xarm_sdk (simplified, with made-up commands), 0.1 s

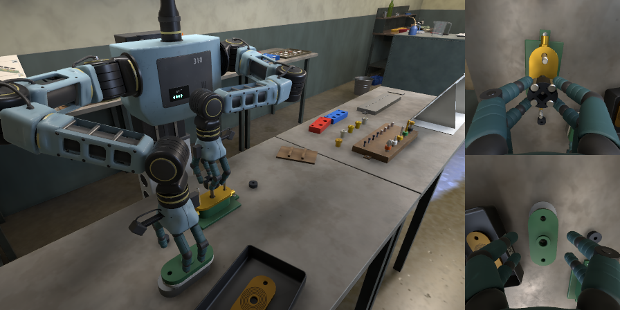R 451 -291 88, 0 0 -100, -100 2 0, 69, tips 19 -43 131, 19 43 131, -19 43 131, -19 -43 131. L 323 -98 110, 0 0 -100, 100 3 0, 27, tips 18 22 131, 19 -21 131, -19 -23 131, -19 22 131. Base. Camera 834 -503 554, -63 60 -49, 70 72 -2
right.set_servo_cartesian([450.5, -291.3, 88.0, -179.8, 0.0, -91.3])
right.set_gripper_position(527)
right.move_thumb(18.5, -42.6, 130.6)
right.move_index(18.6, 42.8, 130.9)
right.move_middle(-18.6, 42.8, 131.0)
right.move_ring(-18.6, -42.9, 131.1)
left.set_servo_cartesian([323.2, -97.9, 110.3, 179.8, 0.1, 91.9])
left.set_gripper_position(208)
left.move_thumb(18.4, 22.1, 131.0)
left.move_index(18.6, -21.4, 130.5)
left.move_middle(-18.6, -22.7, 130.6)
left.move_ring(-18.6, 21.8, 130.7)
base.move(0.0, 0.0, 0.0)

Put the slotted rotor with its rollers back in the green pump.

right.set_servo_cartesian([450.5, -291.5, 87.9, -179.8, -0.1, -91.3])
right.set_gripper_position(531)
right.move_thumb(18.5, -42.9, 130.6)
right.move_middle(-18.6, 42.9, 131.0)
right.move_ring(-18.6, -43.5, 131.1)
left.set_servo_cartesian([323.4, -98.4, 92.8, 179.8, 0.2, 91.8])
left.set_gripper_position(92)
left.move_thumb(18.5, 14.8, 129.3)
left.move_index(19.6, -10.4, 127.6)
left.move_middle(-17.6, -9.7, 126.6)
left.move_ring(-17.6, 9.8, 127.7)
base.move(-0.2, 0.2, 0.0)
